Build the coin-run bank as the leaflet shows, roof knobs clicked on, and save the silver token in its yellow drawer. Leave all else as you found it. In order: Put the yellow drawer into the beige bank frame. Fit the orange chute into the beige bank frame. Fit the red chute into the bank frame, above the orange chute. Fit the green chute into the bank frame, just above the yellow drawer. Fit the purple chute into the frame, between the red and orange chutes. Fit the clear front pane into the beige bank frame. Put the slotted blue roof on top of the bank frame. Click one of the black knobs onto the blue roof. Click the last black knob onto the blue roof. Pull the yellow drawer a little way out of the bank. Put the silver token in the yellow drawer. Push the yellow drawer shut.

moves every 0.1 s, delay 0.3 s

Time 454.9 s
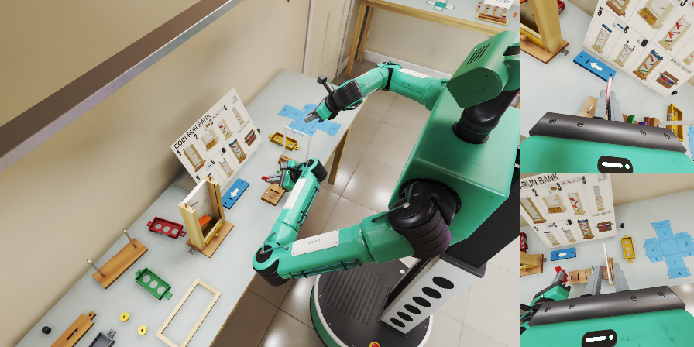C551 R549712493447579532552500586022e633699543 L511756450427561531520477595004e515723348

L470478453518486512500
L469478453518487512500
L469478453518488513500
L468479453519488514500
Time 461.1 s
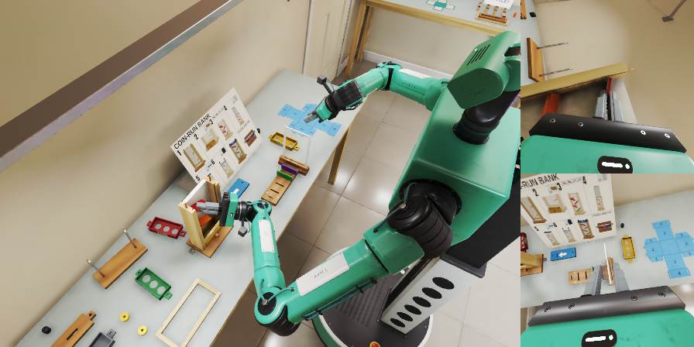C551 R549712493447579532552500586022e633699543 L451730402403477495520410538004e517718317

hold
hold
hold
hold
L501499500500500500517
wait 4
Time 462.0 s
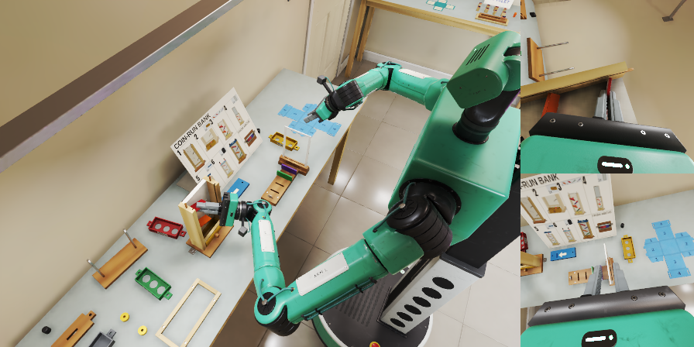C551 R549712493447579532552500586022e633699543 L451730402403477495520410538010e517718317

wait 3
L506500499
L514502500
L522503498
L527502495
L532502494497501497500
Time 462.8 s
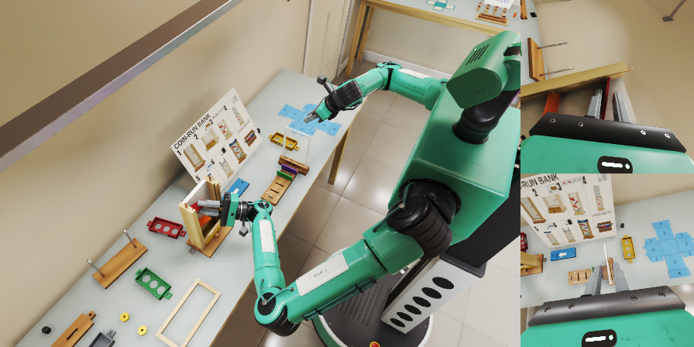C551 R549712493447579532552500586022e633699543 L453731402403477495519410538021e518718316

L538504500492503492500
L541506511486505487500e501499496
L541509525482506484500e497501509
L539510535481507483500e496506520
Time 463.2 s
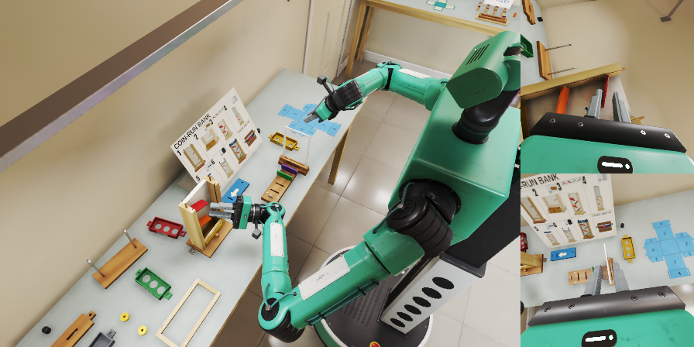C551 R549712493447579532552500586022e633699543 L465732401402480496517410541021e520720313

L538512541482508484500e497510527
L537512542483509486500e497511532
L536512542484509488500e497510536
L535513542484510489500e498510538
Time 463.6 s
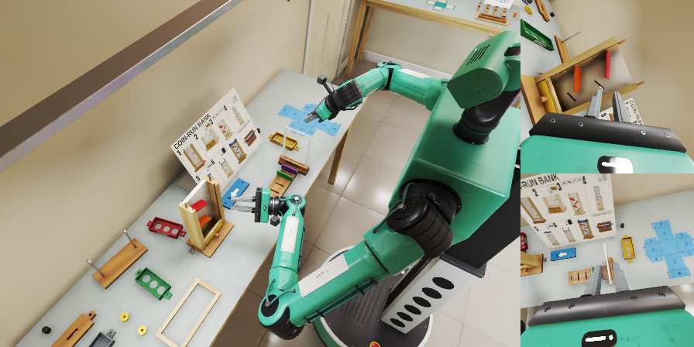C551 R549712493447579532552500585022e633699543 L481736412400504508502421561021e520721315

L534513543484510489500e499509540
L533514543485510489500e500508541
L532514544485511489500
L532516544484512490500
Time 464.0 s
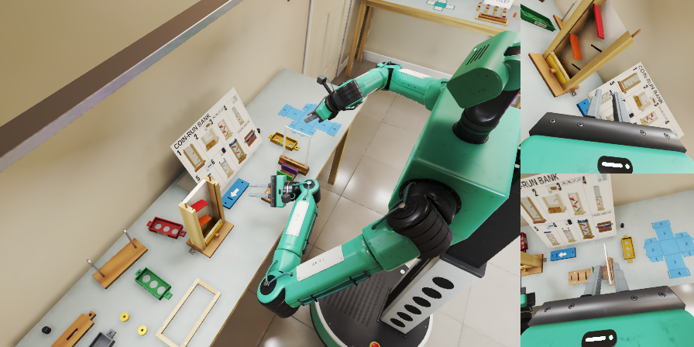C551 R549712493447579532552500585022e633699543 L496742430405524519499438579021e519726330

L532517543484513490500
L531518542483515490500
L530519542482516489500
L530522541481518489500
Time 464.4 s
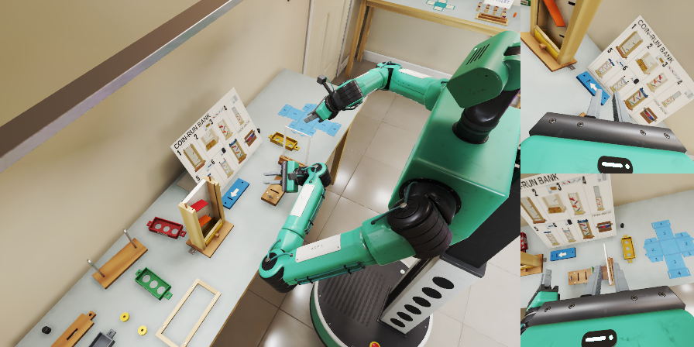C551 R549712493447579532552500585022e633699543 L510749449414544525505458591021e520729347

L529524539480520489500
L525526532479522488500
L519528522479524488500
L511530512484520490500
